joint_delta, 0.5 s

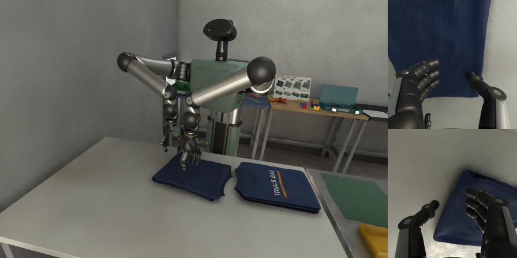R joints 103 25 -117 130 -63 -3 66, 359 -89 76, -3 5 -100, -56 82 6, 52, tips 0 -36 145, 23 34 147, 0 34 146, -23 34 146. L joints 111 17 -124 115 -58 7 5, 444 74 92, 0 0 -100, 100 3 0, 52, tips 0 35 145, 23 -34 146, 0 -34 147, -23 -34 147. Torso joints 728. Base. Camera 1154 507 645, -79 -46 -41, -53 84 6

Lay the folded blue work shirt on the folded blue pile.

R475498512534493460708501t500500500i500500500m500501500r500500500 L504428482413526561297500t500500500i500500500m500501500r500501500 T501 B500500500
